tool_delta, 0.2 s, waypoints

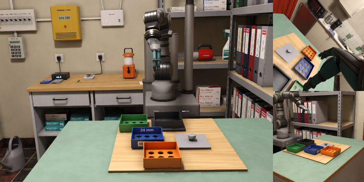R 76 178 1084, 0 100 0, -4 0 -100, 81, tips 13 -10 103, 18 89 104, 3 90 105. Base. Camera 467, -1 25 97, 100 3 0

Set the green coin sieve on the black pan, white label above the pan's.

R495501505501500504500t500503501i500497501m500497500 B500500500
